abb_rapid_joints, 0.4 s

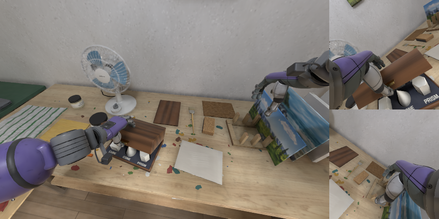R joints 78 81 -53 126 -112 80 -129, 411 -321 459, 0 1 -100, 99 -13 0, 69, tips 15 5 125, 24 89 126, 7 89 126, -10 40 66. L joints 36 65 -52 135 15 -51 56, 404 156 297, 29 -11 -95, -89 34 -31, 73, tips 15 -3 124, 21 -91 126, 4 -91 126, -12 -92 122. Torso joints 528. Base. Head 0 43. Camera 101 0 721, 73 0 -68, 0 -100 0
T_ROB_R: MoveAbsJ [77.9,81.4,-53.1,126.2,-112.3,80.2,-128.7], vmax, fine, tool0;
T_ROB_R: g_MoveTo 69.1;
T_ROB_R: Set_thumb [15.2,4.9,124.7];
T_ROB_R: Set_index [23.7,89.0,125.6];
T_ROB_R: Set_middle [6.7,88.9,125.5];
T_ROB_R: Set_ring [-9.8,40.5,65.8];
T_ROB_L: MoveAbsJ [36.5,65.4,-52.4,134.8,14.8,-51.0,56.2], vmax, fine, tool0;
T_ROB_L: g_MoveTo 73.3;
T_ROB_L: Set_thumb [14.9,-2.5,124.3];
T_ROB_L: Set_index [21.2,-90.5,125.7];
T_ROB_L: Set_middle [4.1,-91.2,125.6];
T_ROB_L: Set_ring [-12.4,-91.5,121.5];
Set_torso [527.6];
Set_base [0.0,0.0,0.0];
Set_head [0.1,43.1];

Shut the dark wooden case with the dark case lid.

T_ROB_R: Set_thumb [15.3,4.7,124.7];
T_ROB_R: Set_index [23.7,89.1,125.6];
T_ROB_R: Set_middle [6.7,89.1,125.6];
T_ROB_R: Set_ring [-9.9,40.6,65.3];
T_ROB_L: MoveAbsJ [23.7,67.2,-49.4,134.7,-5.0,-42.8,66.8], vmax, fine, tool0;
T_ROB_L: g_MoveTo 78.0;
T_ROB_L: Set_thumb [14.9,0.6,124.3];
T_ROB_L: Set_index [21.2,-93.6,125.8];
T_ROB_L: Set_middle [4.1,-93.4,125.6];
T_ROB_L: Set_ring [-12.4,-93.5,121.5];
